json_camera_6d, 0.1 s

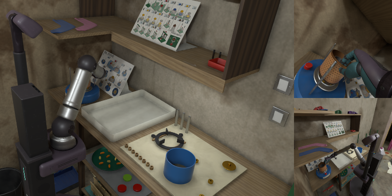R -451 -157 1961, -40 50 77, -41 -85 34, 0, tips 15 40 123, 24 54 125, 6 54 125, -10 43 56, -22 42 51. Base. Camera 1008, 9 -88 -46
{"arm": {"position": [-0.451, -0.157, 1.961], "rotation": [-0.819, 0.178, -0.545, -0.408, -0.849, 0.336], "gripper": 0.000, "thumb": [0.015, 0.040, 0.123], "index": [0.024, 0.054, 0.125], "middle": [0.006, 0.054, 0.125], "ring": [-0.010, 0.043, 0.056], "little": [-0.022, 0.042, 0.051]}, "base": [0.000, 0.000, 0.000]}

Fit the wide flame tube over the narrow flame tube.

{"arm": {"position": [-0.452, -0.155, 1.961], "rotation": [-0.819, 0.178, -0.545, -0.407, -0.850, 0.334], "gripper": 0.000, "thumb": [0.017, 0.059, 0.115], "index": [0.022, 0.047, 0.122], "middle": [0.005, 0.046, 0.121], "ring": [-0.010, 0.043, 0.056], "little": [-0.022, 0.042, 0.051]}, "base": [0.000, 0.000, 0.000]}
